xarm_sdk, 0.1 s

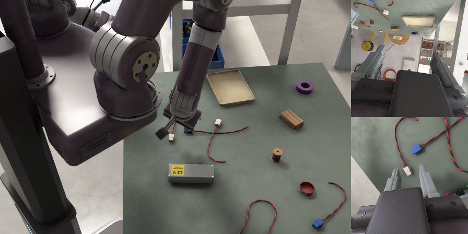R 289 -85 86, 28 39 -88, 39 -88 -27, 38. L 322 201 221, 60 -60 -53, 71 70 2, 94. Base. Camera -257 -712 908, 46 55 -69, 76 -65 -1
right.set_servo_cartesian([288.6, -84.8, 86.2, -163.2, -23.7, 17.1])
right.set_gripper_position(347)
left.set_servo_cartesian([321.5, 200.7, 220.7, 178.1, 57.6, 132.9])
left.set_gripper_position(850)
base.move(0.0, 0.0, 0.0)

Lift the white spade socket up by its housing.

right.set_servo_cartesian([282.4, -71.0, 78.6, -171.9, -26.6, 30.9])
left.set_servo_cartesian([321.5, 200.6, 220.7, 178.0, 57.7, 132.7])
